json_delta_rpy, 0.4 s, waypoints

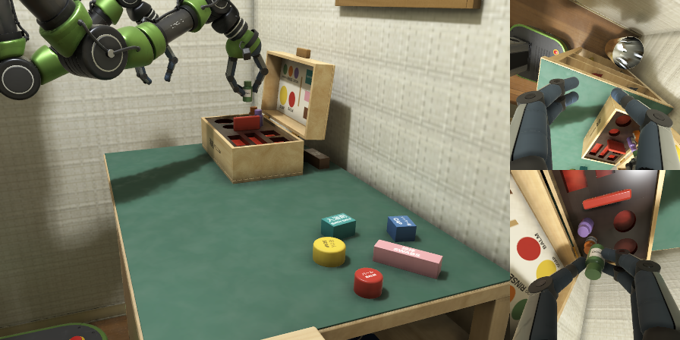R 669 108 177, 14 15 -98, -98 14 -12, 18, tips 0 -19 145, 12 17 146, -12 15 146. L 458 283 192, 0 -1 -100, 96 29 0, 45, tips 0 32 145, 12 -31 146, -12 -31 146. Base. Camera 263 -1071 397, 32 88 -34, 94 -34 0

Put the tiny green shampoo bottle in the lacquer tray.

{"right": {"position": {"x": 16.3, "y": 45.8, "z": -19.7}, "rotation": {"roll": 0.7, "pitch": 0.7, "yaw": 2.1}, "grip": 0.03, "thumb": {"thumb_x": 0.0, "thumb_y": 5.5, "thumb_z": -1.7}, "index": {"index_x": 0.0, "index_y": -4.4, "index_z": -1.6}, "middle": {"middle_x": 0.0, "middle_y": -4.3, "middle_z": -1.0}}, "left": {"position": {"x": 0.1, "y": 0.1, "z": -0.1}, "thumb": {"thumb_x": 0.0, "thumb_y": 0.1, "thumb_z": -0.1}, "index": {"index_x": 0.0, "index_y": -0.1, "index_z": -0.1}, "middle": {"middle_x": 0.0, "middle_y": -0.1, "middle_z": -0.1}}}
